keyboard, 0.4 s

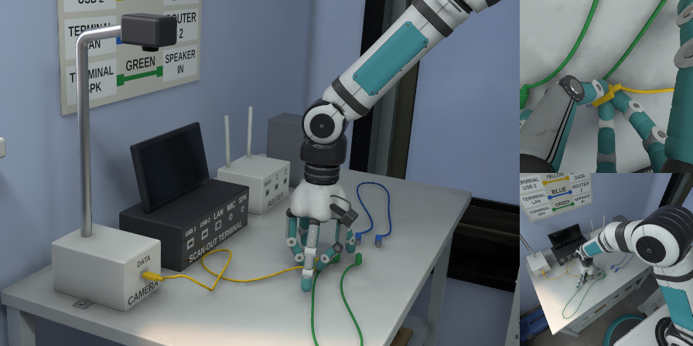R 123 503 1090, 0 100 0, -87 0 50, 7, tips 0 -11 147, 95 -31 143, 7 10 147, -7 10 146, -91 -30 144. Camera 1376, 2 30 95, 100 -5 0

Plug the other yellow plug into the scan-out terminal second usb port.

> a8 r41 w19 k2 x7 thumb 0 -1 1 index -3 1 1 middle 0 1 1 little 1 0 0
